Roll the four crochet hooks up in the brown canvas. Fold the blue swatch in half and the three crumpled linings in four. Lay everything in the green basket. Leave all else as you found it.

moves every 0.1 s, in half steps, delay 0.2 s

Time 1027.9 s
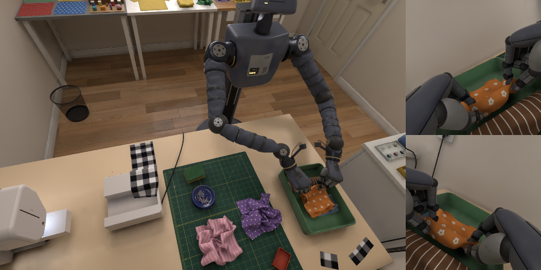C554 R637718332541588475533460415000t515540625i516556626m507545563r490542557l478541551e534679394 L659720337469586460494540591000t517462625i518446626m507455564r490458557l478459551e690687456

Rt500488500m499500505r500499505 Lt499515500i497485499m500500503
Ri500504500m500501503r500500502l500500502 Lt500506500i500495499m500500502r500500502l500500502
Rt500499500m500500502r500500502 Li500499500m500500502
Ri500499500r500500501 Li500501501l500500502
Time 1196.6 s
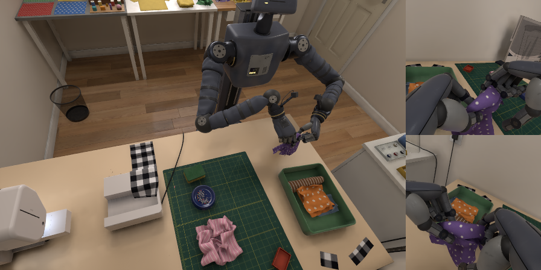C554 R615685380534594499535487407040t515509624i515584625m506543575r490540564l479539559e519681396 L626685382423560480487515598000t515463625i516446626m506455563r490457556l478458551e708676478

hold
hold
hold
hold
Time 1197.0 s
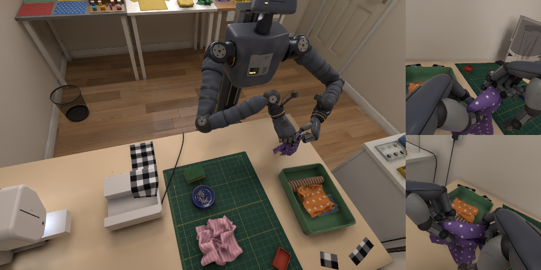C554 R615685380534594499535487407040t515509624i515584625m506544575r490540566l479540559e519681396 L626685382423560480487515598000t515463625i516446626m506455563r490457556l478458551e708676478

hold
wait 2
R497498499501500497500
R492494497
R487492498502498495500
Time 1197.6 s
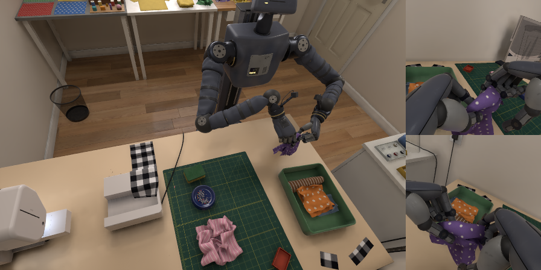C554 R615685380534594499535487407040t515509624i515584625m506544575r490540566l479540559e518681396 L626685382422560480487515598000t515463625i516446626m506455563r490457556l478458551e708676478

R484490495503498492500
R479488495503498489500
R479488495503498489500
R479490495503498489500 L500498500501500497500
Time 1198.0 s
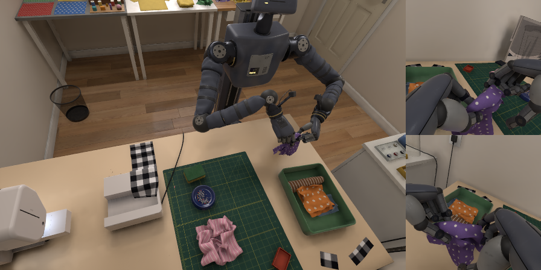C554 R612683379538592501535486407040t515509624i515584625m506544575r490540566l479540559e513682397 L626685382422560480487515598000t515463625i516446626m506455563r490457556l478458551e708676478

R481490494505498488500 L503494501503500492500
R481490494505500488500 L503490501502498487500
R480492492505500488500 L505488502502496483500
R481494494505498488500 L507486501503496480500e505480484
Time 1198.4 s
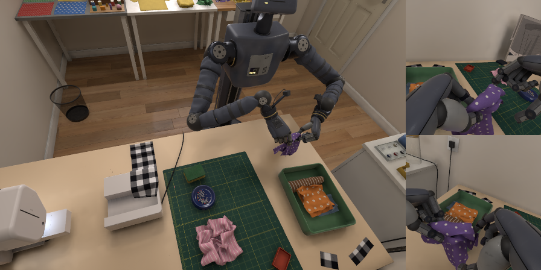C554 R608680378546589504535486407040t515509624i515584625m506544575r490540566l479540559e506683400 L626685382425563481487514598000t515463625i516446626m506455563r490457556l478458551e708675477

R484494495503498489500 L507486501502498478500
R483494493503500489500 L507484501501498477500
R483494493503500489500 L506486503503496476500
R485496492505500488500 L507484501504496478500
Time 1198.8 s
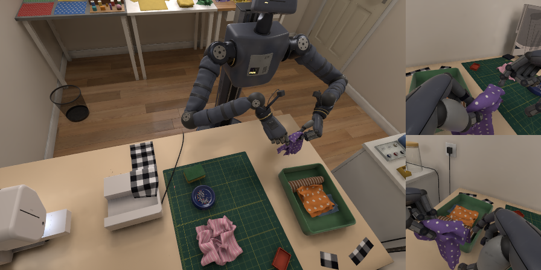C554 R605679377552585507535486407040t515509624i515584625m506544575r490540566l479540559e501683402 L628683382434572480487515598000t515463625i516446626m506455563r490457556l478458551e708672474

R485496492505500488500 L505484502504498478500
R485498492503498489500 L505484502503498476500
R486496491503498489500 L505486502504496478500
R489498492504500491500 L505490502503496480500
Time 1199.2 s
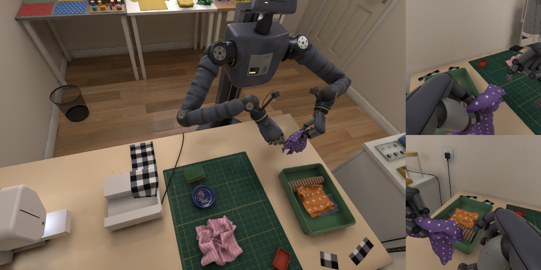C554 R601678375560579510534486407040t515509624i515584625m506544575r490540566l479540559e494684407 L630679382450584481487515598000t515463625i516446626m506455563r490457556l478458551e708667467

R493498495503500492500 L504492500502498486500
R495500496502500495500 L504492500502500490500
R496500497 L503494501501500493500
hold
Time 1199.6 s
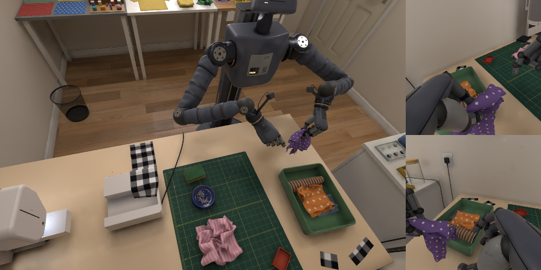C554 R600677374564576512533486407040t515509624i515584625m506544575r490540566l479540559e492685409 L631678382461590481487515598000t515463625i516446626m506455563r490457556l478458551e707665464

hold
hold
hold
hold
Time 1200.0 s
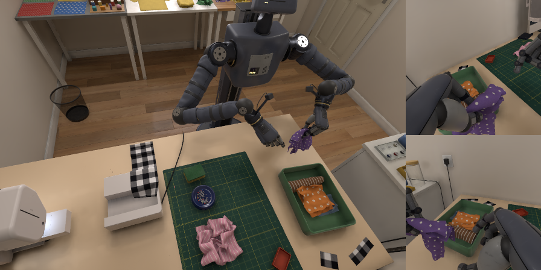C554 R599677374565575512533486407040t515509624i515584625m506544575r490540566l479540559e491685409 L632677382464591481487515598000t515463625i516446626m506455563r490457556l478458551e707664463

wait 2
R500502500502498499500t500504500i500495500
R502508499502496499500t500511500i500488500
R503514496502494499500t500511500
R504516495504490498500t500503500i500497500m500500499
R508520494504488500500t500508499i501491499m500500497r500500498l500500499
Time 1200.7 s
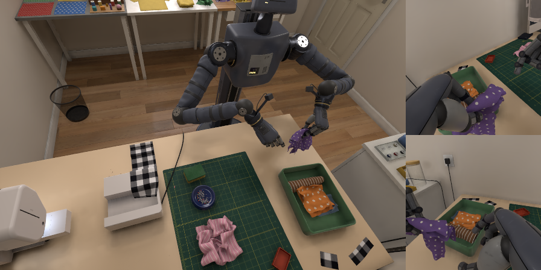C554 R599678374565574514535487407033t515513625i515579625m506544575r490540566l479540559e491685410 L632677382463591481487515598000t515463625i516446626m506455563r490457556l478458551e707664463

R511524494504486500500t500499500i500499500m500500499r499500500l500499500
R513524495506484499500t501506499i501492499r500500499l500500499
R513524495506486499500t500499500i500502500m500500502r500500501l500500501
R514522497504486498500
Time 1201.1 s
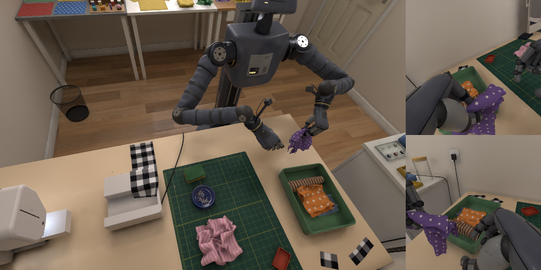C554 R601683373564573523544490411021t515521624i516571625m506543573r490540565l479539559e491685409 L632677382463591481487515598000t515463625i516446626m506455563r490457556l478458551e707664463

R516522496504486498500t499499501i499504501
R516522496506486499500
R517520498506486499500
R520520499504486500500
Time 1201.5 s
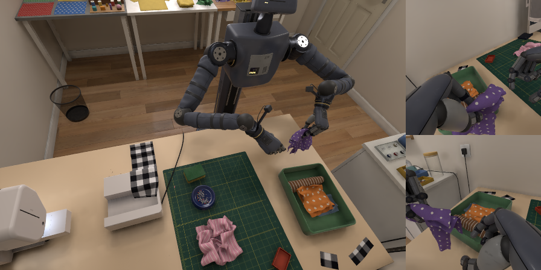C554 R604688372562572532553493416022t515521624i515572625m506543574r490540566l479539560e494686408 L632677382463591481487515598000t515463625i516446626m506455563r490457556l478458551e707664463

R520520499504486500500
R522518500505484497500
R522518500505486497500
R528516501506486499500
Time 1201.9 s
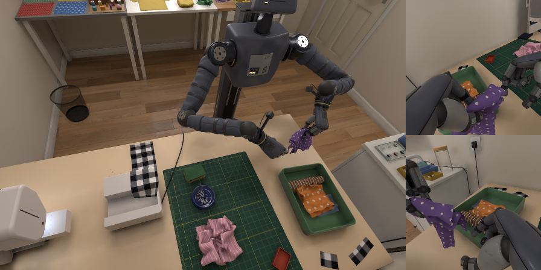C554 R609692372558570542562496422022t515521625i515573626m506543574r490540566l479539560e499687406 L632677382463591481487515598000t515463625i516446626m506455563r490457556l478458551e707664463

R530516502506486499500
R533516503506486499500
R534516505506486499500
R532516506504486500500
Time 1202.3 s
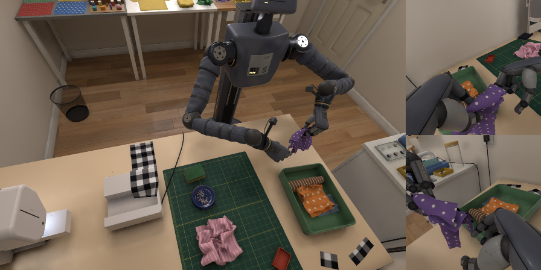C554 R615696373554567551570498429022t515521625i515573626m506543574r490540566l479539560e506688404 L632677382463591481487515598000t515463625i516446626m506455563r490457556l478458551e707664463

R530518505504488498500
R528522510504492498500
R524524517
R517522520
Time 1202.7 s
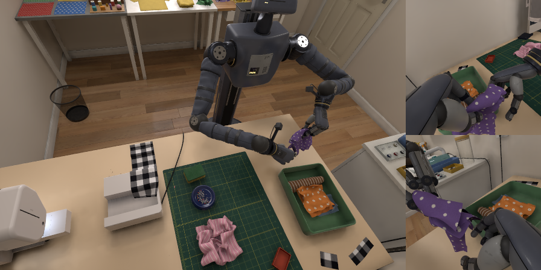C554 R621699374549564559577500436022t515521625i515573626m506543574r490540566l479539560e514690403 L632677382463591481487515598000t515463625i516446626m506455563r490457556l478458551e707664463

R513518520
R508514516
R506510511
hold
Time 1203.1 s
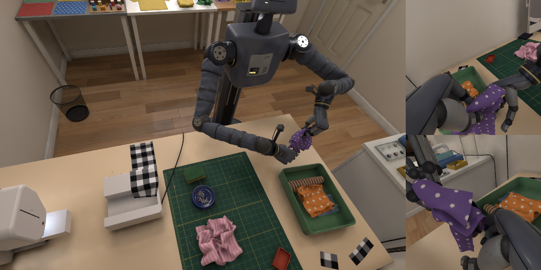C554 R625704378549564559577500437022t515521625i515573626m506543574r490540566l479539560e515692405 L632677382463591481487515598000t515463625i516446626m506455563r490457556l478458551e707664463

hold
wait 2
Rt500507500i500494500
hold
Rt500507500i500494500
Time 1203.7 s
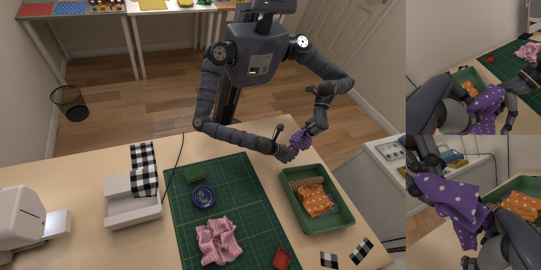C554 R626705379549564559577500436020t515522625i515572626m506543574r490540566l479539560e516692405 L632677382463591481487515598000t515463625i516446626m506455563r490457556l478458551e707664463

Rt500506500i500493500
Rt500505500i500494500
Rt500506500i500493500
Rt500506500i501493500
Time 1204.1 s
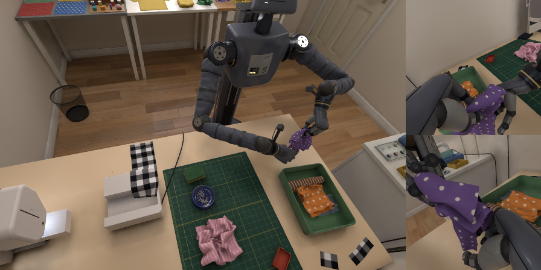C554 R625705379549564559577500436007t515531625i515564626m506543574r490540566l479539560e515692405 L632677382463591481487515598000t515463625i516446626m506455563r490457556l478458551e707664463

Rt500506500i501493500
Rt500506499i501493499
Rt500506499i501493499
Rt500506499i501494499
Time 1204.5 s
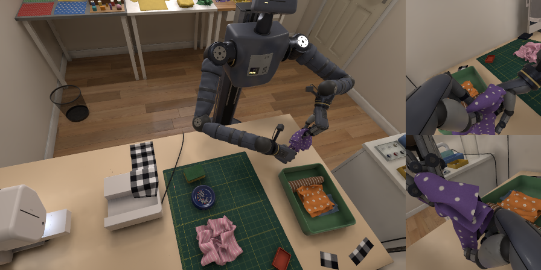C554 R625705379549564559577500436000t515538625i516555626m506543574r490540566l479539560e515692405 L632677382463591481487515598000t515463625i516446626m506455563r490457556l478458551e707664463

Rt500505500
Rt500506500i501494499
Rt500507499
Rt501505498i501494498
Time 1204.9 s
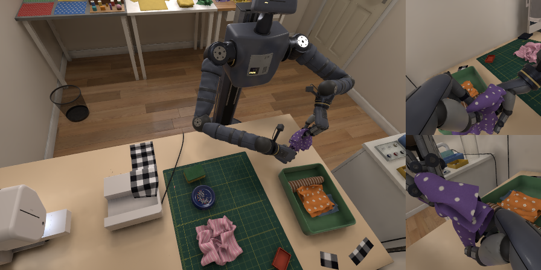C554 R625705379549564559577500436000t515540626i517554626m506543574r490540566l479539560e515692405 L632677382463591481487515598000t515463625i516446626m506455563r490457556l478458551e707664463

Rt501516494i502485495m500500498r500500498l500500498
Rt503524490i504478491m500500497r500500497
Rt503529488i504475488m500500497l501500497
Rm500500497r500500497
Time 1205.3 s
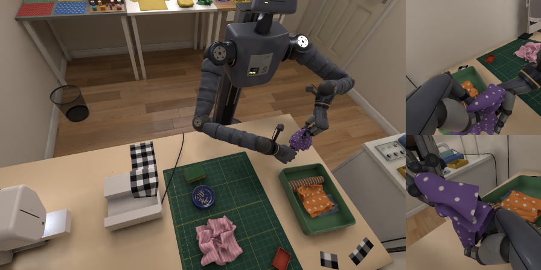C554 R625705379549564559577500436000t515538626i517552626m506544573r490540564l478539558e515692405 L632677382463591481487515598000t515463625i516446626m506455563r490457556l478458551e707664463

Rm500500497r500500497l501501498
Ri504475488m500500497l501500498
Rm500500497r500500497l500500498
Rm500500497l500500498
Rm500500497r500501497l500500498
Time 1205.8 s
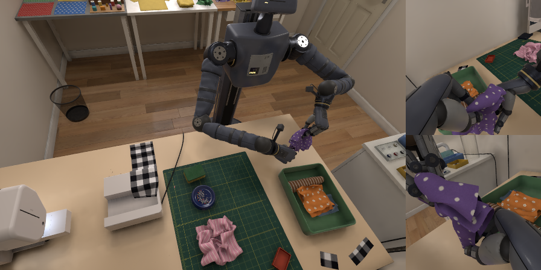C554 R625705379549564559577500436000t515539625i517552626m506544568r490540561l479540555e515692405 L632677382463591481487515598000t515463625i516446626m506455563r490457556l478458551e707664463

Rm500500497l500501498
Rm500500497r500501498l500501498
Rm500501498
Rm500501498r500501499l500501499
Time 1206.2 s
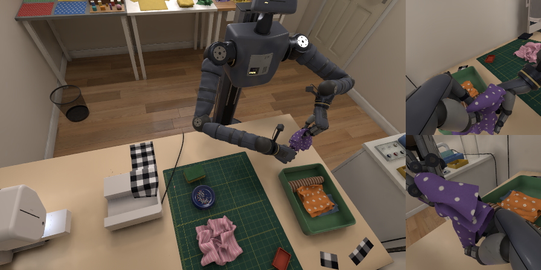C554 R625705379549564559577500436000t515539625i517552626m506544564r490541557l478541552e515692405 L632677382463591481487515598000t515463625i516446626m506455563r490457556l478458551e707664463

Rm500501499l500501499
Rr499501499
Rr499501499
hold
Rr500501499
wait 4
R492498502496502502500 L501502502
R483494502494506505500e475490495 L503506505501500502500
R478492500492508506500 L502506508
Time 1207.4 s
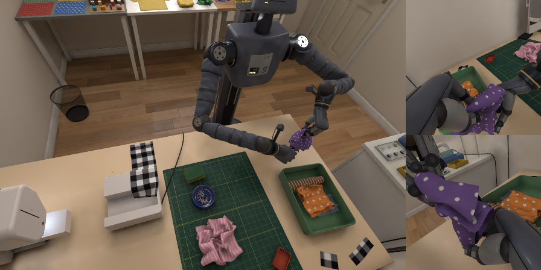C554 R625705379549564559577500436000t514539625i517552626m506545563r490543556l478542551e515692405 L632677382463591481487515598000t515463625i516446626m506455563r490457556l478458551e707664463

R475490500490508507500 L502506508501500502500
R474488502490510507500 L504508507501500502500
R475486504490510507500 L505508509501500502500
R475484504489510508500 L503506510501500502500
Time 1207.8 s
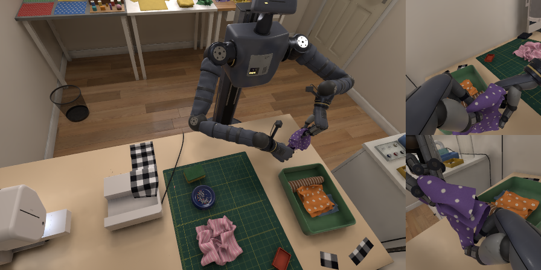C554 R621703379549569553574500433000t514539625i517552626m506545563r490543556l478542551e510690405 L632678384462591482487514598000t515463625i516446626m506455563r490457556l478458551e708665464

R473480505487512509500 L501506511502500504500
R475478508487512509500 L498508510
R478476509488512511500 L498506510499500503500
R480472508488514511500 L499504512500500504500
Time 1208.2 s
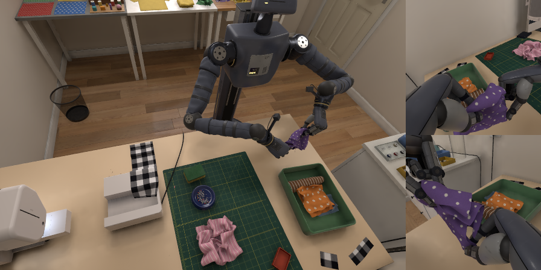C554 R615700380548578541567498426000t514539625i517552626m506545563r490543556l478542551e503687405 L633680386460590483487513598000t515463625i516446626m506455563r490457556l478458551e709666468

R480468510489514513500 L499504512501500506500
R480464513489514513500 L498504513501502506500
R481462515489514513500 L498504513500502504500
R483460515489514513500 L497504511500500504500
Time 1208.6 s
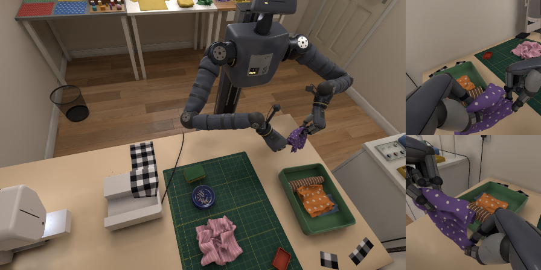C554 R611695381545584531560497420000t514539625i517552626m506545563r490543556l478542551e501685404 L632681388458589483486512598000t515463625i516446626m506455563r490457556l478458551e709666470

R488460515489514513500 L497502511500500504500
R492462515490514512500 L499502512500500504500
R496464513490512512500 L499500512501500506500
R498466513492508511500 L498500510501502506500
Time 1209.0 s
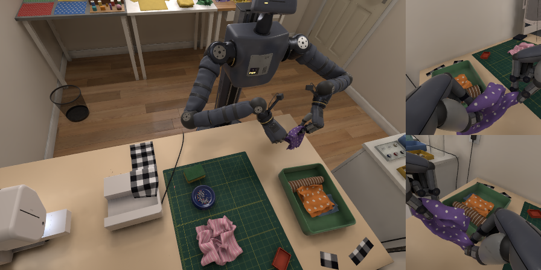C554 R607685384539590517550494414000t514539625i517552626m506545563r490543556l478542551e504680399 L632682391454587483487512598000t515463625i516446626m506455563r490457556l478458551e711667473

R499470512494506510500 L497500508501502506500
R502472512495506507500 L497502508
R501472511495506507500 L498500510500500504500
R503474510495504507500 L498500510500500504500
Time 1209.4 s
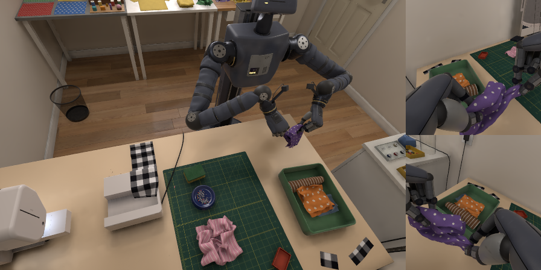C554 R606679386533594509545493411000t514539625i517552626m506545563r490543556l478542551e510676395 L631682393450585484487511599000t515463625i516446626m506455563r490457556l478458551e711667476

R505478509495504507500 L499500507502500504500
R506482508497504506500 L498500505502500504500
R505484506497502506500 L498500505
R503490505
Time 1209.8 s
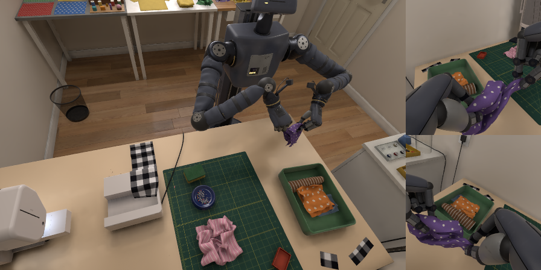C554 R607674388529596505542492410000t514539625i517552626m506545563r490543556l478542551e516672391 L631682394448584485487510599000t515463625i516446626m506455563r490457556l478458551e712667478

hold
hold
hold
hold
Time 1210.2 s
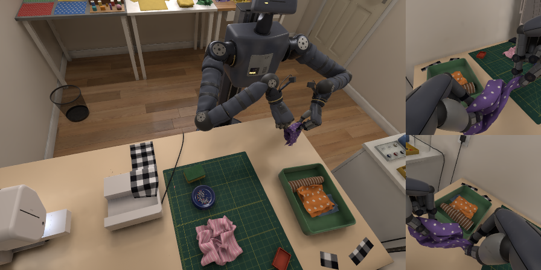C554 R607672389527596503542491410000t514539625i517552626m506545563r490543556l478542551e518671391 L631682395447584485487509599000t515463625i516446626m506455563r490457556l478458551e712667478

hold
L500500500t502478492i504522491
Lt501492496i501508497m500501504r500501502l500501501
Lt500511499i499487500m500502508r500502506l501502506
Lt500520499i498475500m500501507r500502509l501502505
Lt500521499i499475498m500499505
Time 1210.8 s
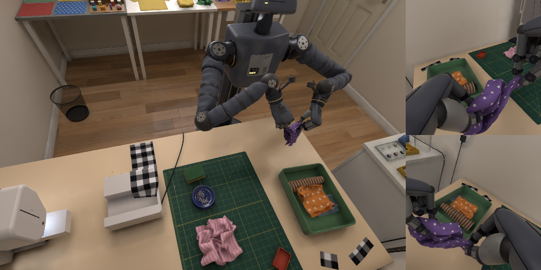C554 R607672389527596503542491410000t514539625i517552626m506545563r490543556l478542551e518671391 L631682395447584485486509599000t515464625i516446626m506456565r490458557l478459552e712667478

Lt500514500i500485499m500499503l500500502
Lt500505500i500497499r500500502
R500498500500502500500 Lm500501503l500500502
Lt500499500l500500502
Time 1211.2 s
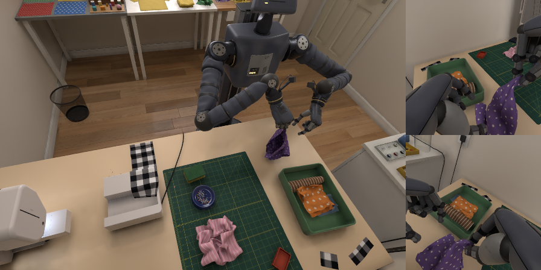C554 R607672389527596503542492410000t514539625i517552626m506545563r490543556l478542551e518671391 L631682395447584485487509599031t515484624i515422625m506456572r490460565l479461557e712667478

R500500500
hold
hold
hold
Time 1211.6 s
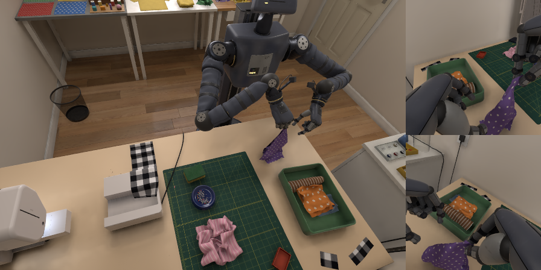C554 R607672389527596503541492409000t514539625i517552626m506545563r490543556l478542551e518671391 L631682395447584485487509599029t515484624i515423625m506457574r490460566l478461559e712667478

hold
L503500501
L506496503499500503500
L513494504499502503500
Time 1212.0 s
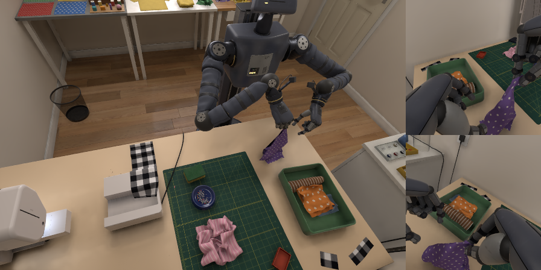C554 R607672389527596503541492409000t514539625i517552626m506545563r490543556l478542551e518671391 L631682395447584485487509599029t515483624i515423625m506457574r490460566l478461559e712667478

L522492507501502502500
L531490511502502504500e516470535
L537490515500502504500
L542496516501502506500
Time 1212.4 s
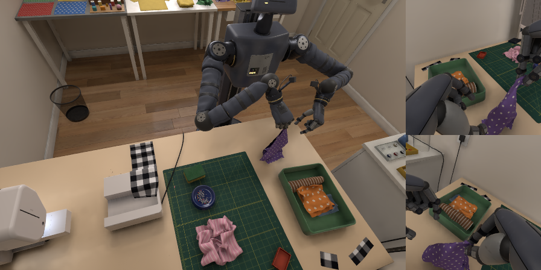C554 R607672389527596503541492409000t514539625i517552626m506545563r490543556l478542551e518671391 L635680397445583486488509599029t515483624i515423625m506457574r490460566l478461559e714663483

L543504518502502508500
R502498499 L540512515502502508500
R504496498499500498500 L533524512502502508500
R504496498 L525536509502502508500
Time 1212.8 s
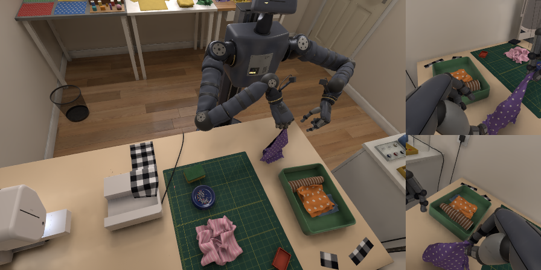C554 R607672389527596503541492409000t514539625i517552626m506545563r490543556l478542551e518671391 L644681400441580487488507599029t515483624i515423625m506457574r490460566l478461559e717656495

R504496498499500498500 L520542508502502508500
R504496498499500498500 L515544508501502506500
R505496497498498496500 L512546505501502506500
R505496497 L509548504503502505500
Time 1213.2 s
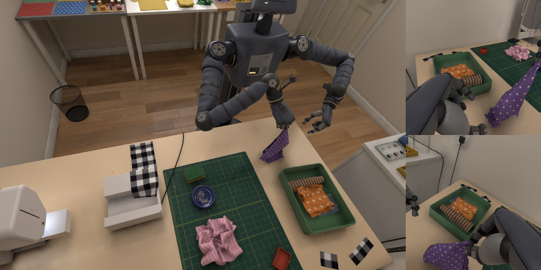C554 R608671388528596503541490409000t514539625i517552626m506545563r490543556l478542551e518670390 L648689402436576489490505599029t515483624i515423625m506457574r490460566l478461559e718655501

R503496496499500498500 L508548503503500505500
R504496498497500499500 L507546501503500505500
R504496498496500497500 L507546501503502505500
R504496498 L504544500503502505500
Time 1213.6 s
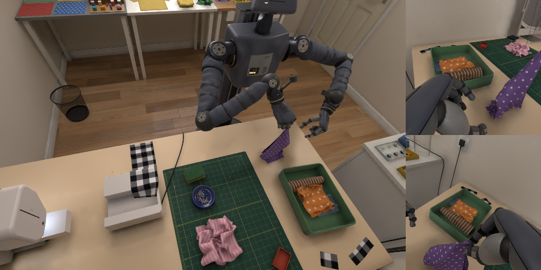C554 R609670388529596501542488410000t514539625i517552626m506545563r490543556l478542551e518670390 L650699402433574491490503599029t515483624i515423625m506457574r490460566l478461559e717657502

R504498498 L502540499503502505500
R504498498499500498500 L502532499
R502498499 L501522502501500502500
R500498500 L499514503
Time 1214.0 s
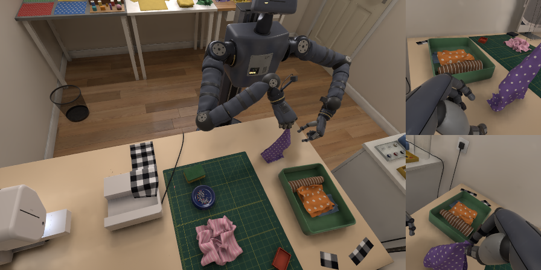C554 R610670387531595500542487410000t514539625i517552626m506545563r490543556l478542551e519670390 L651708402431572494492501600029t515483624i515423625m506457574r490460566l478461559e716660501

L500506500
hold
hold
hold
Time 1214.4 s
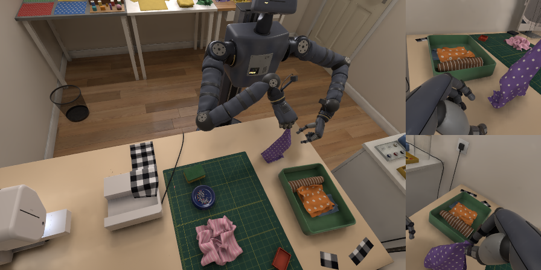C554 R610669387531595500541487410000t514539625i517552626m506545563r490543556l478542551e519670390 L651710403430571494492501600029t515483624i515423625m506457574r490460566l478461559e716661501

hold
R500498500 L498498501
R500488500e497484499 L500488500e502484499
R500472500e497468499 L500472500e502468499
R500456500e499456498 L500456500e502456499
R498448501e503452496 L498448501e501454502
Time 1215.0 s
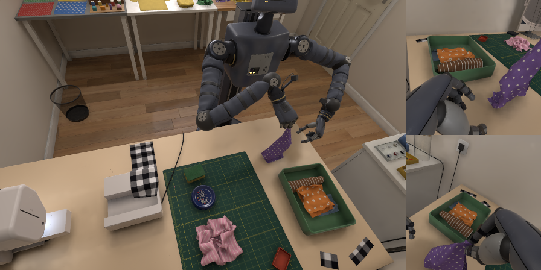C554 R610666387531595500541487410000t514539625i517552626m506545563r490543556l478542551e519667390 L651707402430571494492501600029t515483624i515423625m506457574r490460566l478461559e716658501

R498448501e504454498 L500448500e501454502
R500454500e502456499 L500454500e500456500
R500458500e500458500 L500456500e500456500
R500460500e500458500 L500458500e500458500
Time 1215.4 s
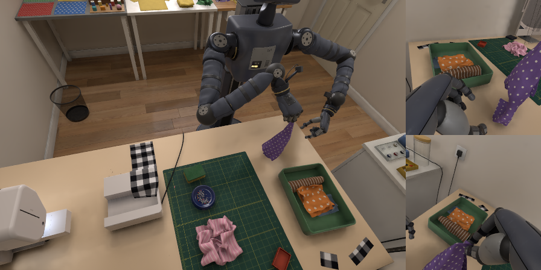C554 R610656387531595500541487410000t514539625i517552626m506545563r490543556l478542551e519657390 L651696402430571494492501600029t515483624i515423625m506457574r490460566l478461559e716648501

R500460500e500460500 L500460500e500460500
R500460500e498460501 L500462500e500462500
R500466500e495464503 L498468501e498462501
R500480500e493476504 L498482501e499472498
